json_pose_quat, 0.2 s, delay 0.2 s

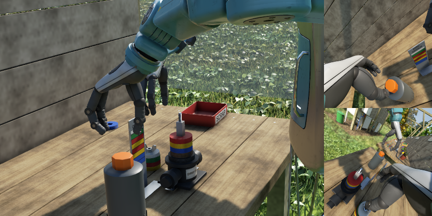R 472 -48 181, -9 4 -99, 26 97 2, 69, tips 15 4 124, 21 88 125, 4 89 125. L 493 232 224, 0 0 -100, -99 14 0, 52, tips 15 -13 124, 21 -80 126, 4 -80 125. Base. Camera 262 1017 509, 18 -94 -30, -98 -17 -5
{"right": {"position": [0.472, -0.048, 0.181], "rotation": [0.048, -0.128, -0.990, -0.015], "gripper": 0.069, "thumb": [0.015, 0.004, 0.124], "index": [0.021, 0.088, 0.125], "middle": [0.004, 0.089, 0.125]}, "left": {"position": [0.493, 0.232, 0.224], "rotation": [0.001, -0.657, 0.754, 0.001], "gripper": 0.052, "thumb": [0.015, -0.013, 0.124], "index": [0.021, -0.080, 0.126], "middle": [0.004, -0.080, 0.125]}, "base": [0.000, 0.000, 0.000]}

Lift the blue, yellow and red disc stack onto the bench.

{"right": {"position": [0.416, -0.008, 0.204], "rotation": [0.099, -0.125, -0.987, -0.022], "thumb": [0.015, 0.005, 0.124]}}
